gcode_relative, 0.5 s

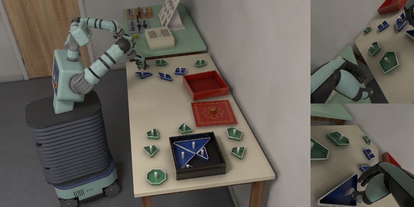R 561 51 867, 1 0 -100, 95 -31 1, 22, tips 13 22 105, 17 57 105, 4 57 105. L 557 289 925, 0 0 -100, -98 18 0, 22, tips 13 -22 105, 17 -56 105, 3 -56 106. Base. Camera 15 -1826 1924, 26 78 -57, 93 -36 -7

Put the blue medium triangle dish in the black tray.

T1 G91 G1 X1.2 Y-0.3 Z-15.6 A0.3 B0.4 C-0.1 S21.8
T2 G91 G1 X0.0 Y0.0 Z0.0 A0.0 B0.0 C0.0 S22.2
